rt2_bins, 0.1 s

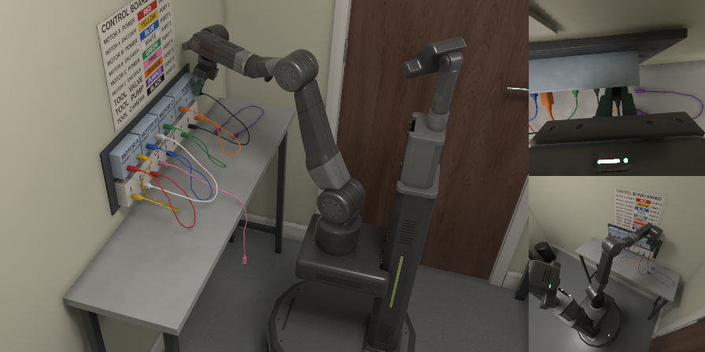R 637 -248 213, 33 0 -95, -1 -100 0, 13. Base. Camera -84 1382 1177, 22 -77 -60, -96 -29 1

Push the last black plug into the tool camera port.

0 128 128 128 128 128 128 197 128 128 128
